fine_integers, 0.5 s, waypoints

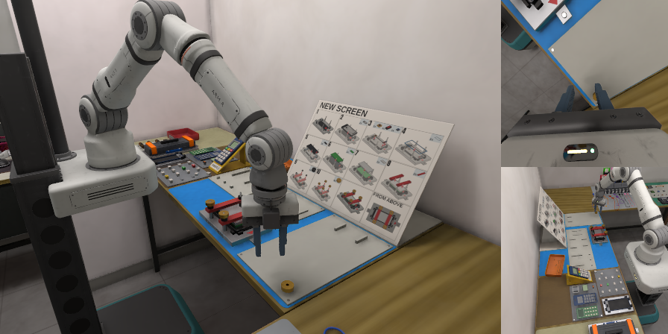R 247 -599 890, 1 1 -100, 85 -52 0, 39. Base. Camera -90 -1068 1305, 49 79 -37, 84 -54 -3
24657,-59918,88985,-27348,-15396,-139,3914,0,0,0

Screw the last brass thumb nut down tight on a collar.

24789,-65756,87208,-25602,-18348,-52,3913,10,-1,2
